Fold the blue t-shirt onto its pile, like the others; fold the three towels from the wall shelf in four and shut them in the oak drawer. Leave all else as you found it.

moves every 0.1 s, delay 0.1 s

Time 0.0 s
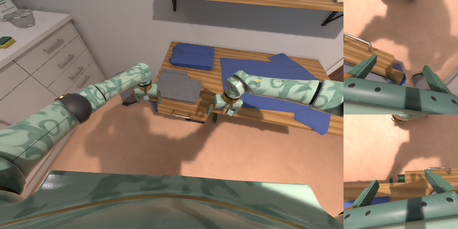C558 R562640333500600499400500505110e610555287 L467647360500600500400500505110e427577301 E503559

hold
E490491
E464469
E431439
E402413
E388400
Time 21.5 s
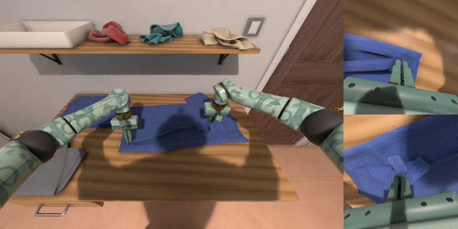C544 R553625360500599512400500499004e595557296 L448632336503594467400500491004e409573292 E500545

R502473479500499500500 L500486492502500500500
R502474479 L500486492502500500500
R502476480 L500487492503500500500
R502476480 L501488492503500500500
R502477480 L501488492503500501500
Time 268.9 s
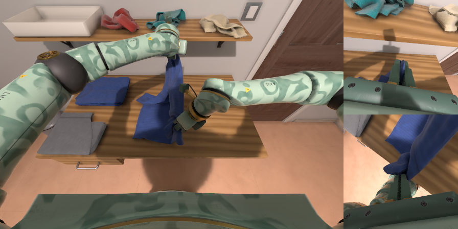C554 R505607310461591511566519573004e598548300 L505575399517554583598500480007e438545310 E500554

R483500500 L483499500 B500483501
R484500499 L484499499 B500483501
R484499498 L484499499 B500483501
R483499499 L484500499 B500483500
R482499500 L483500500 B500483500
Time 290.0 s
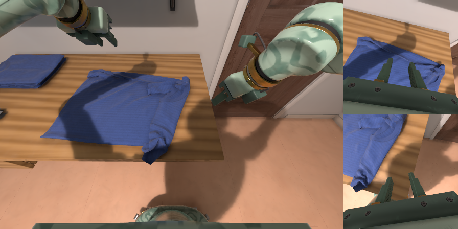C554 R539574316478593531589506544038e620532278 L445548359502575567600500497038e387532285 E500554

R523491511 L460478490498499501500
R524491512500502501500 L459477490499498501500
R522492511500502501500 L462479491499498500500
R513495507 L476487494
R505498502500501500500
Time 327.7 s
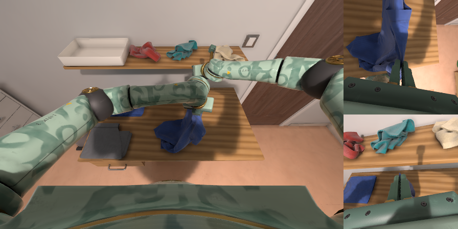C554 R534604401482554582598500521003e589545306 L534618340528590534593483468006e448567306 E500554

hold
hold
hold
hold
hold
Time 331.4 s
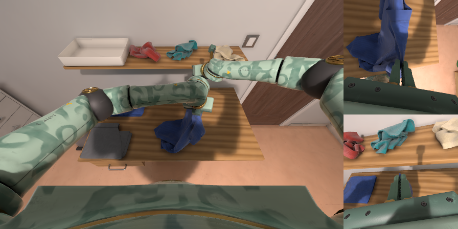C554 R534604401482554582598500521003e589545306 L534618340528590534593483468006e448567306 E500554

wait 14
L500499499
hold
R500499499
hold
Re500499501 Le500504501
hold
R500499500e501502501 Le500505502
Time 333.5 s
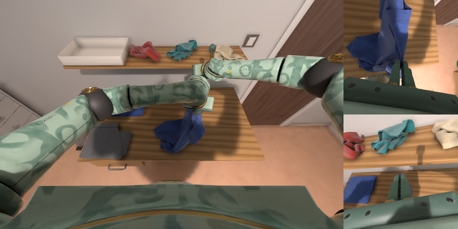C554 R534603400482554582598500521003e589544306 L534617340528590534593483468006e448566306 E500554

Re501502501 Le500504502
Re501503501 L500499499e500505503
Re501503501 Le500504503
Re502504500 Le500505503
Re502504500 Le500505504
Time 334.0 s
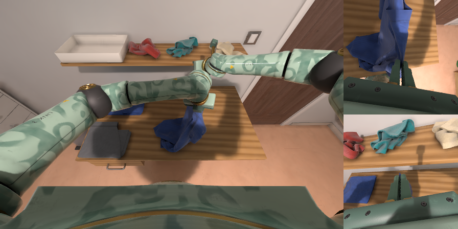C554 R535598400482554582598500521003e590540306 L534611340528590534593483468006e448564307 E500554

Re502504501 Le500507504
Re502505500 Le500507504
R500498500e502505500 L500498500e500506504
Re502506500 Le500507505
Re502506500 Le500508505
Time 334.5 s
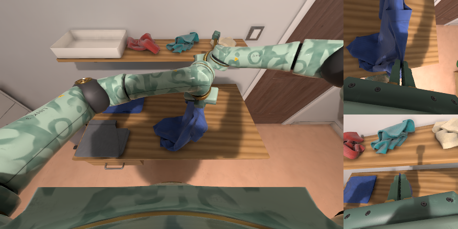C554 R534590399482554582598500521003e592535305 L534603339528590534593483468006e447560308 E500554

R499499499e502506500 Le500508505
Re502506500 Le500507505
Re502507500 Le501507505
Re502507500 Le501507505
Re502507500 Le501507505
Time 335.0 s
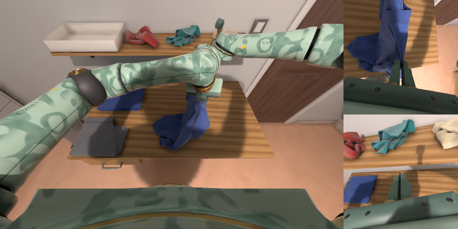C554 R534580398482554582598500521003e593528304 L534593337528590534593483468006e447554309 E500554

Re502507500 Le501507505
Re502508500 Le501507505
Re502508500 Le501507505
Re502508500 Le501506505
R500499499e502508500 Le501506505
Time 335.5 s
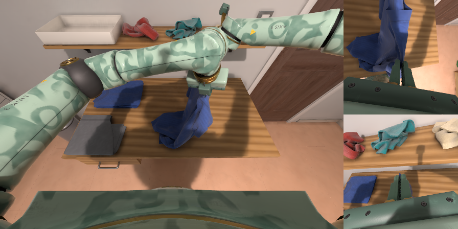C554 R534569396482554582598500521003e595521301 L534583335528590534593483468006e448547310 E500554

Re502508500 L499499499e501506505
Re501508500 Le501506505
Re501509500 Le502506505
Re501510500 Le502507505
Re501510500 Le502506505
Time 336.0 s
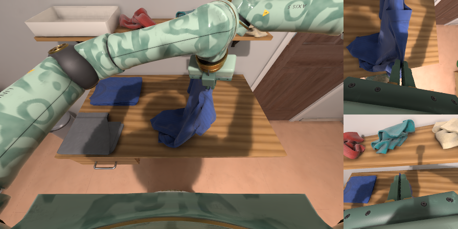C554 R534558393482554582598500521003e596515298 L534572332528590534593483468006e448540310 E500554

Re501510500 L500500500e502506505
Re501511500 Le503506505
Re501511500 Le503506505
Re501511501 Le503506504
R500499499e501510501 Le503505504
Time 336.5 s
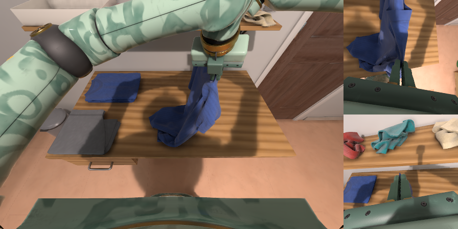C554 R534546389482554582598500521003e597508294 L534560329528590534593483468006e449531309 E500554

Re501510501 Le502505504
Re500511501 Le502505504
Re500511501 Le503505504
Re500512501 Le503506504
Re500513501 Le503505503
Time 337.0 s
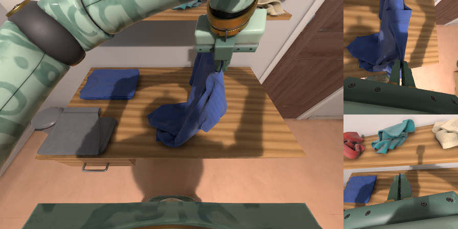C554 R534535385482554582598500521003e598503290 L534548324528590534593483468006e450523307 E500554

Re500513502 Le503505503
R500500499e500512502 Le503506503
Re500511502 Le503505502
Re499510502 L500500499e503504502
Re499511502 L500500499500500501500e503505502
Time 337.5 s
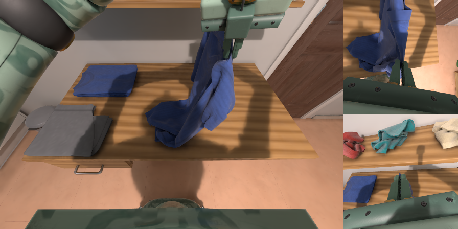C554 R534523380482554582598500521003e598498286 L534537319528590534593483468006e451515303 E500554

Re499512502 Le503505502
Re499511502 L500500500e502505502
Re499510502 Le501505502
R499499499e499508502 Le501504501
Re499508502 Le501504501
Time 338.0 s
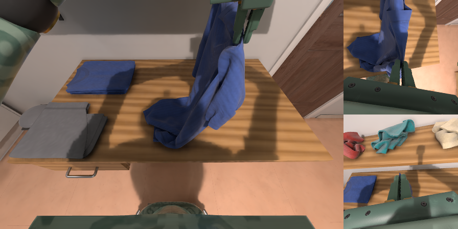C554 R534513375482554582598500521003e598494282 L534527314527590534593483468006e453507299 E500554

Re499507502 Le501503501
R500501500e499507502 Le501503501
Re499505502 L500500499e501503501
Re499505502 Le500503501
Re499504501 Le500503501
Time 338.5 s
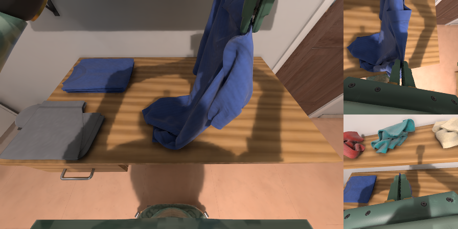C554 R534508372482554582598500521003e598492280 L534521312527590534593483468006e453503297 E500554

R500501500 L500501500
Re499503501 Le500502500
hold
hold
hold
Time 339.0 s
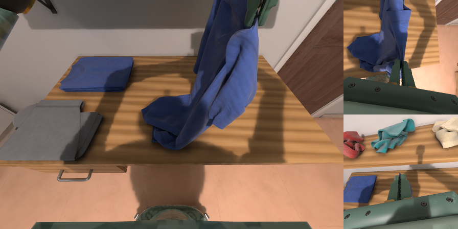C554 R534505371482554582598500521003e598491279 L534519310527590534593483468006e454501295 E500554

hold
hold
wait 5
R499500499 L499500499
R498499499 L498500499 B500498500
R497499500 L497499499 B500497500
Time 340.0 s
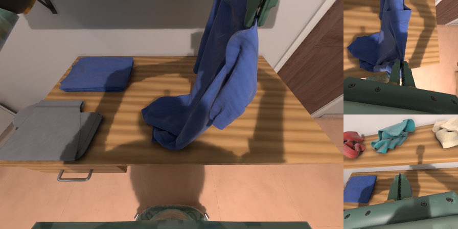C554 R534505371482554582598500521003e598491279 L533519310527590534593483468006e454501296 E500554

R497499500 L497499499 B500496500
R495500500 L495500499 B500496500
R494500499 L494500499 B500495500
R493499499 L493499499 B500494500
R493499499 L493499499 B500493500
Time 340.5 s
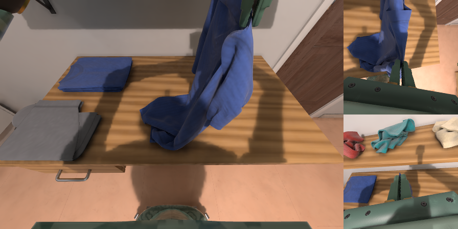C554 R532505371483554582598500521003e596491280 L531519310527590534593483468006e452501296 E500554

R493499500 L492500499 B500492500
R491500500 L491500500 B500491500
R490500500 L490500499 B500490500
R490499499 L490499499 B500489500
R489499499 L489499499 B500489500
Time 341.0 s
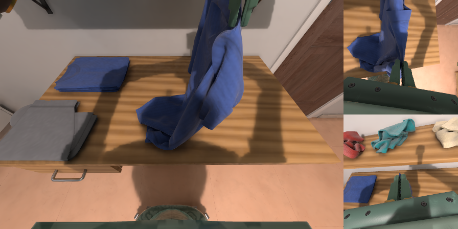C554 R528505371483554582598500521003e593490281 L527519310528590534593483468006e447501297 E500554

R488499500 L489499499 B499488500
R487500500 L487500499 B499487500
R487500499 L487500499 B500487501
R487499499 L486499499 B500487501
R485499500 L484499500 B500485500
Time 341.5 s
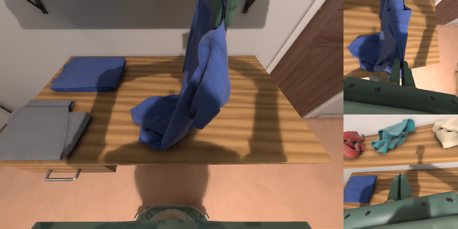C554 R521505371482554582598500521003e588489283 L520519310527590534593483468006e440502297 E500554

R485499499 L485499499 B500485500
R486499499 L486500499 B500485500
R484499500 L484500499 B500484500
R482499500 L483499499 B500483500
R484499500 L484499499 B499484500
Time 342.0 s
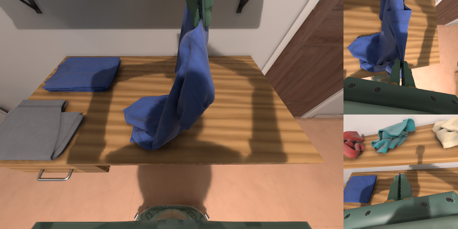C554 R513505371483554582598500521003e581488285 L512519310528590534593483468006e432502297 E500554

R484499499 L484499499 B499484500
R482499499 L483499499 B500483500
R484499500500501500500 L483500500 B500483500
R484500500 L483500500 B500483500
R483499499 L483499499499501500500 B500483501
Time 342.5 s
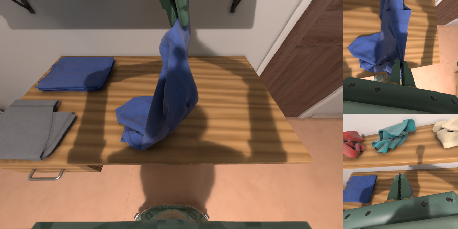C554 R504505371483554582598500520003e573487286 L502519311528590534593483468006e424503296 E500554

R482499499 L483499499 B500483501
R483500500 L483500500 B500482500
R484499500 L483499499e486506498 B500483500
R484499499 L484499499 B500483500
R483499499 L483500499 B499483500
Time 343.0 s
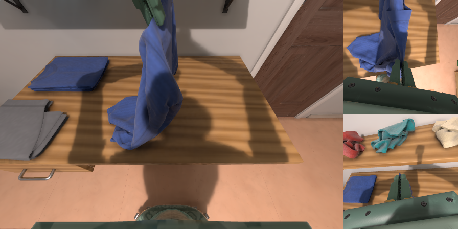C554 R494505371483554582598500520003e564487288 L493519311528590533593483467006e415505295 E500554

R483499500 L484499499 B499484500
R485499499 L485499499 B500484500
R485499500 L484499500 B500484500
R485500501 L485500500 B500485500
R485499499 L486499499 B500486500
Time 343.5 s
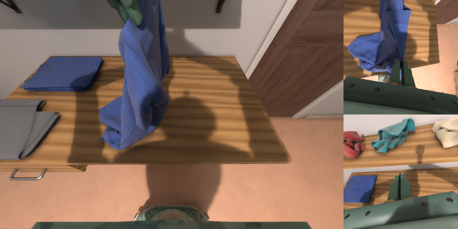C554 R486505371483554582598500520003e555488288 L484519311528590533593483468006e408507292 E500554

R486498498 L486499499 B500486500
R487499499 L486500499 B500486501
R488499500 L487500499 B500487501
R488499500 L488499499 B500488500
R488499500 L488499499 B500488500
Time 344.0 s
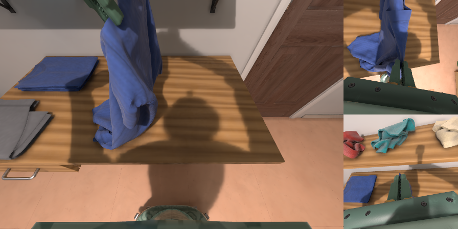C554 R478505371483554582598500520003e547489288 L477519311528590533593483468006e401509289 E500554

R489500499 L490499499 B499489500
R491500499 L491500499 B499490500
R491499499 L491499499 B500491500
R492499500 L491499500 B500491500
R492500500 L492500500 B500492500
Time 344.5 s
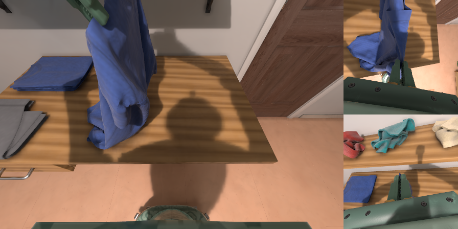C554 R472505371483554583598500520003e541491288 L471519311528590533593483468006e397510287 E500554

R494499499 L494499499 B500493500
R494498499 L494499499 B500494500
R495499500 L495499499 B500495500
R496499500 L497499499 B500496500
R497499499 L497499499 B500497500
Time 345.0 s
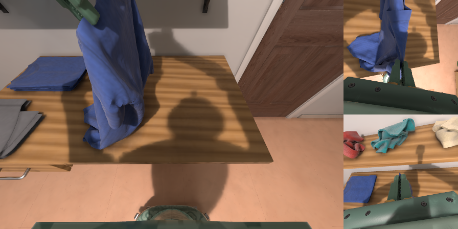C554 R469505372483554583598500520003e537492287 L467519311528590533593483468006e394511285 E500554

R499499499
R499499500 L499500499 B500499500
hold
L500499499
R501499499
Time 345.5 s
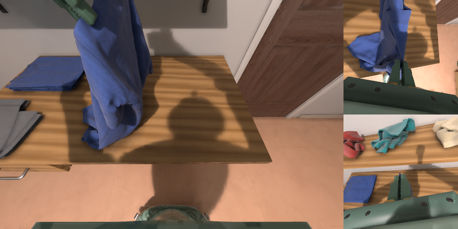C554 R468505372483554583598500520003e535493287 L467519311528590533593483468006e393512285 E500554

hold
hold
hold
hold
R500499499
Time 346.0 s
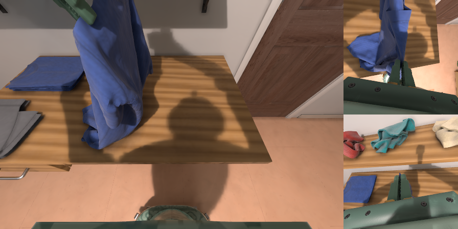C554 R468505372483554583598500520003e535493287 L466519311528590533593483468006e393511285 E500554

hold
hold
hold
R513511500499500500500 L512510499
R525522500498500499500 L524521499
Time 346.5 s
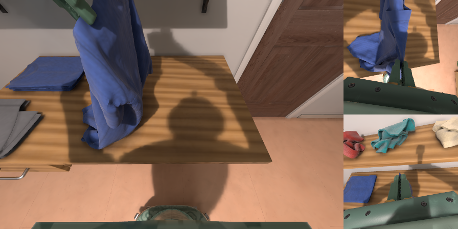C554 R468506371483554583598500520003e536493287 L467519311528590533593483468006e393512285 E500554

R532527501497499499500 L531526500
R532527501497499499500 L530526500
R530527500496499499500 L529525499
R530527500 L529525498
R530527500497500500500 L529525499
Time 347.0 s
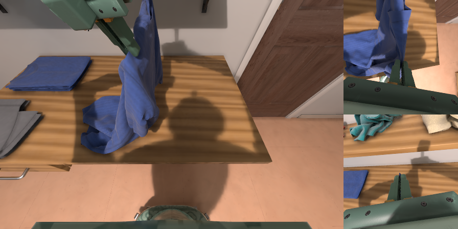C554 R484520372483558579598500522003e555493292 L483533311528590533593483468006e403517293 E500554

R530527500496500499500 L529525499
R530526500496500499500 L528525499
R530526500497499499500 L528525499e526519513
R530527500497499499500 L529525499
R530527501497500499500 L529525500
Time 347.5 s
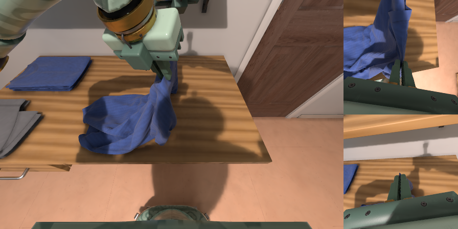C554 R501535372482563576597500523003e571497294 L499548311528590533593483468006e416525301 E500554

R529526501497500499500 L528525500
R529525500497499499500 L528525499
R530526500497499499500 L528525499
R530527500497500499500 L529525500
R530527500497500500500 L529525500
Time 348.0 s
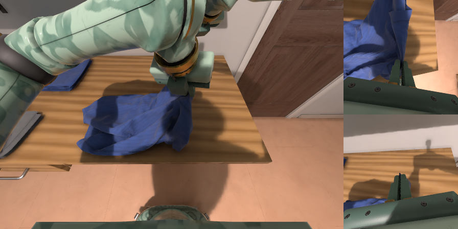C554 R517550372482568572597500524003e586504294 L514562312527590533593483468006e430534305 E500554

R529526501497500500500e522511495 L528525499501500499500
R530526501497500499500 L528525499
R529525500497499499500 L528525500e527523497
R529526500497499499500 L528525500e527523496
R528525500498500499500 L526523500e524520495
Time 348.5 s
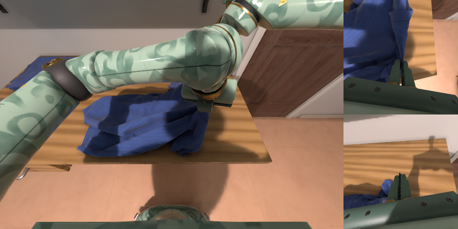C554 R533565373482572567597500525003e598512291 L530576312528590533593483468006e445545305 E500554

R517515500499500499500 L516514500
L505504500
hold
R500499499
hold
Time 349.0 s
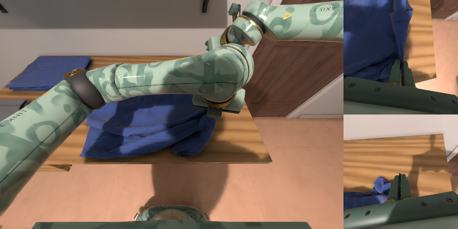C554 R539571373483573566597500525003e602515290 L536581312528590533593483468006e451551303 E500554

L500499499
hold
hold
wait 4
B502493500
B505479501
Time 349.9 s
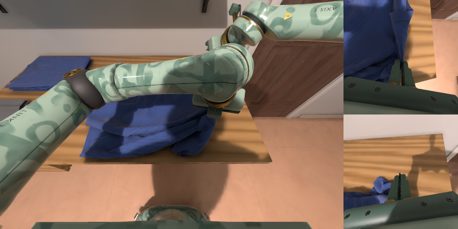C554 R539570373483573566597500525003e602515290 L536581312528590534593483468006e451551303 E500554

B508465503
B511455503
B512452503
B511457503
R499499500 B508468502
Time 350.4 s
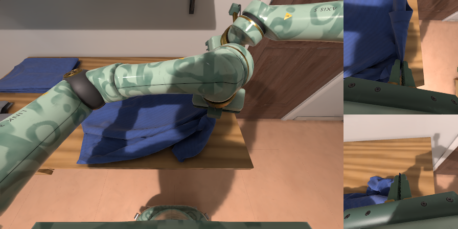C554 R539571372483573566597500525003e599515289 L535581312528590533593483468006e448551303 E500554

B504483501
hold
hold
hold
hold
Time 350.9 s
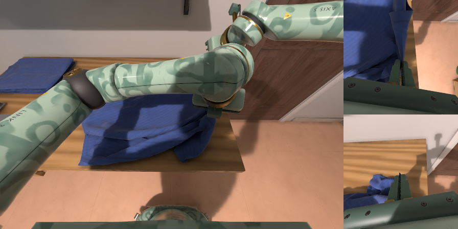C554 R539570373483573566597500525003e603515290 L536581312528590534593483468006e452551304 E500554

hold
hold
hold
hold
R507517499499500499500 L503513499500500501500
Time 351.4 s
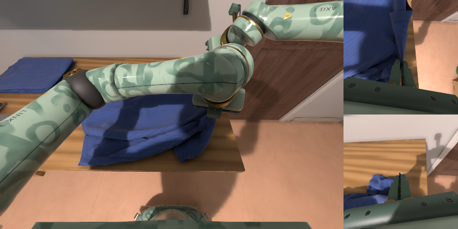C554 R539571373483573566597500525003e602515290 L536581312528590534593483468006e451551303 E500554

R514535498497500499500 L505526499500500502500
R518543498496501499500 L507531499499500502500
R518542498496501499500 L507530498499500502500
R518541498496500499500 L506530498
R518541498496500499500e503517501 L506530498500500502500
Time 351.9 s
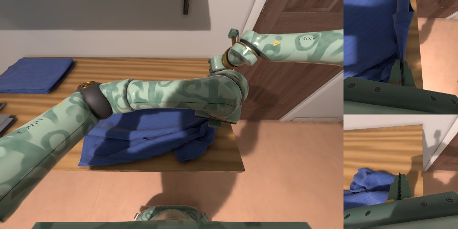C554 R547590372485577561597500525003e605524290 L539595312525591533594486468006e454558301 E500554

R517542498496501499500e501515501 L506530499499500502500
R516539497496501499535 L506528499499500502533
R510526498 L504519498
R505513499 L502509498
L501502500
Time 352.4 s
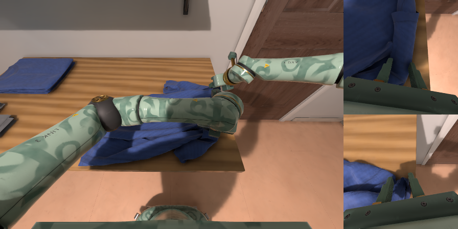C554 R554609371486581557597500524038e606533291 L541609311522592532594489468039e458566297 E500554

R500497499 L500497500
R502483498 L499483500
R503468497 L499468500
R503460496 L499461499e502480507
R503462495 L496462499
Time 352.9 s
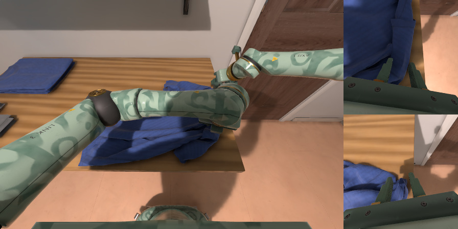C554 R556600370486581557597500524038e608530289 L541600312522592532594488468039e458562299 E500554

R505473494499499500500 L481470502501499500500
R506485491499498500500 L466477503502499501500
R507491490499498500500 L459480503503499501500
R508492490499498500500 L458480503503499501500
R508492489 L458481503502498501500
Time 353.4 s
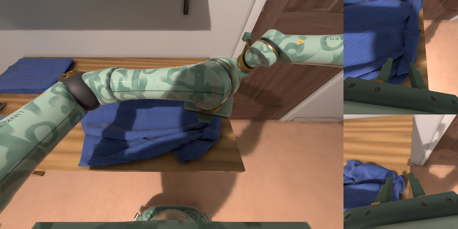C554 R559589366485582556597500526038e613523284 L527585313522591536594490469039e448552303 E500554

R508492489499499500500e508493490 L458481504502498501500e462486501
R507491490499498500500 L458481504502499501500e462487499
R507492489499498501500 L458481503502499501500e462486497
R508492489499498501500 L458481503502498501500e462486494
R508491490499498500500 L458480504502498501500
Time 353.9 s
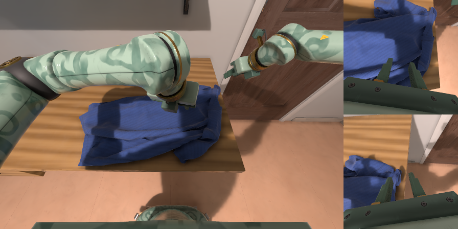C554 R563585360482582554596502529038e618521278 L504575314520589540595492471039e426544304 E500554

R508491490499498500500 L458481503502498501500
R508493489 L458481503502498502500
R508492489499499500500 L458481504502499502500
R508491490499498500500 L458481504502499501500
R507492489499498500500 L458480503502498501500e464496480
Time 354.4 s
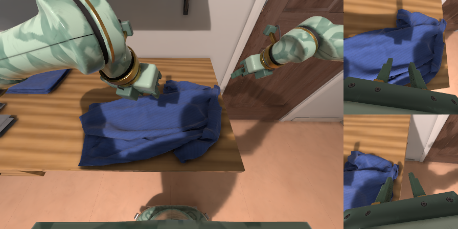C554 R568581355480583552595502532038e622520272 L482565317518588544596494473039e405537297 E500554

R507492489499498500500 L458480503502498501500e465495477
R508492490 L459481503502499501500e467495475
R508491489499499500500 L458480503502499501500
R508491489499498500500 L458481504503498501500
R508492490499498501500 L459480504503498501500
